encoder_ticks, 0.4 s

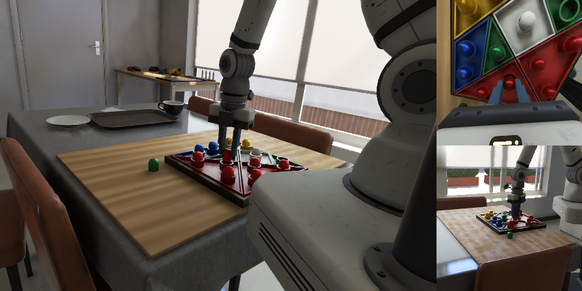R joints -19 31 128 0 21 64, 446 130 76, 0 0 -100, -71 -70 0, 25. Torso joints 484. Camera -200 398 321, 89 -33 -32, -32 -94 9
1836,2396,3503,2044,2292,2779,25,484

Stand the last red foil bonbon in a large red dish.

1838,2410,3503,2044,2278,2778,22,484
